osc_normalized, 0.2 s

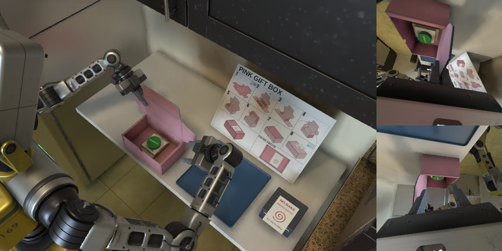R 480 -190 950, -8 77 -63, -93 -28 -22, 58. L 529 76 975, 4 -71 -70, 100 2 3, 3. Base. Camera 42 -587 1904, 44 40 -80, 67 -75 0

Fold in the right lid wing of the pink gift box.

[0.220, -0.135, 0.062, 0.231, 0.222, -0.233, -0.01, 0.000, 0.000, 0.000, 0.000, 0.000, 0.000, 0.90, 0.000, 0.000, 0.000]
